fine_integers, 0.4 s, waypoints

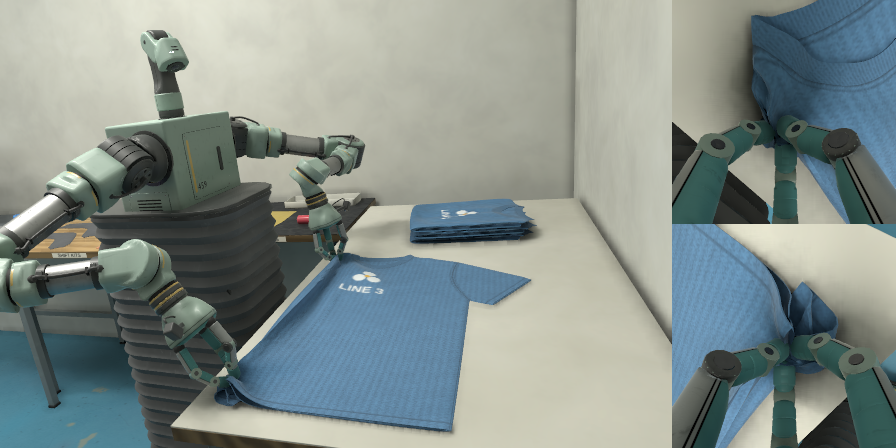R 364 -419 31, 58 0 -82, -82 0 -58, 5, tips 0 -4 146, 10 8 147, -12 8 145. L 359 149 31, 26 0 -97, 97 0 26, 5, tips 0 2 147, 3 -14 148, -14 -6 141. Base. Camera 823 -1019 471, -35 90 -27, 94 33 -12
36403,-41944,3128,-18735,18648,-5904,499,0,-397,14631,985,836,14670,-1247,760,14508,35940,14851,3134,20847,20799,2683,539,0,196,14663,287,-1447,14783,-1396,-642,14099,0,0,0

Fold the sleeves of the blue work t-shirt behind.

35947,-41930,3052,-18858,18774,-5746,1667,0,1503,13331,-1515,-864,12670,952,-540,12910,35335,14940,3019,20953,20884,2613,1631,0,-1806,13262,-2226,1150,12385,-198,-139,13399,-1,0,0
